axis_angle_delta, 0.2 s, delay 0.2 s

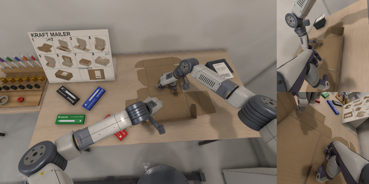R 643 -19 6, -3 -18 -98, 13 97 -18, 33, tips 15 13 109, 15 79 110, 6 43 74, -10 40 66, -22 39 60. L 475 85 70, 1 0 -100, -71 71 0, 34, tips 15 -13 110, 15 -81 110, 6 -43 74, -10 -40 66, -21 -39 60. Base. Camera 252 166 728, 47 -1 -88, -5 -100 -2

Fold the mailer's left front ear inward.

right position: 0.1 -0.2 -0.5; rotation: -0.84 0.19 -0.51 0.5; gripper: 3.7; thumb: 0.1 0.0 0.0; index: -0.2 0.7 0.2; middle: 0.0 -0.1 0.0; ring: 0.0 0.0 0.1; little: 0.1 0.0 0.1
left position: -2.8 1.5 -0.4; rotation: -0.01 0.02 1.00 16.9; gripper: 3.4; thumb: 0.0 0.0 0.0; index: 0.0 0.0 0.1; middle: 0.0 0.0 0.0; ring: 0.0 0.0 0.1; little: 0.1 0.0 0.0
